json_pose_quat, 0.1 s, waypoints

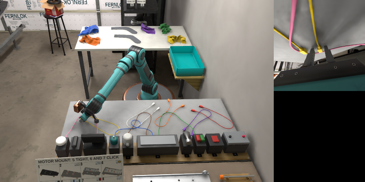R 759 -471 17, -20 -53 -82, 94 -35 0, 32. Camera 1807 1 1209, -76 -6 -65, -9 100 1
{"arm": {"position": [0.759, -0.471, 0.017], "rotation": [0.171, 0.784, 0.546, -0.243], "gripper": 0.032}}

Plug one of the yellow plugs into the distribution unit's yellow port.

{"arm": {"position": [0.760, -0.472, 0.018], "gripper": 0.000}}
